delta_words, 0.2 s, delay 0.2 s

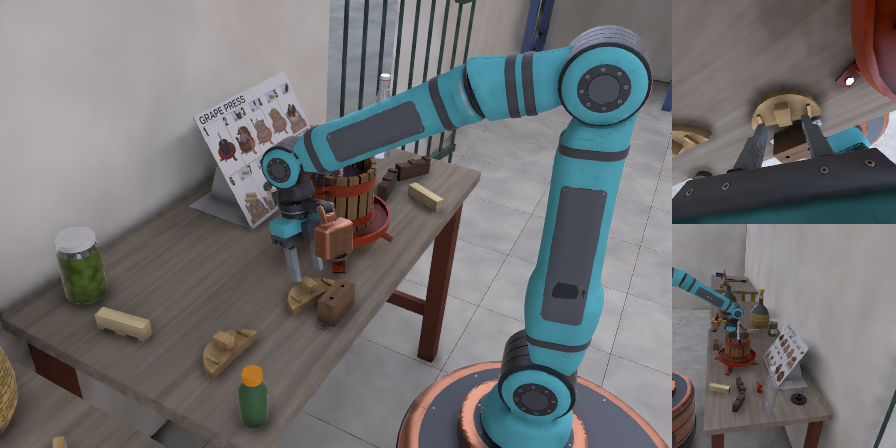R -29 770 1007, 16 97 -18, 72 0 69, 47. Camera 837, 2 55 84, 100 -4 0

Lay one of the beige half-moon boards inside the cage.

R down 29
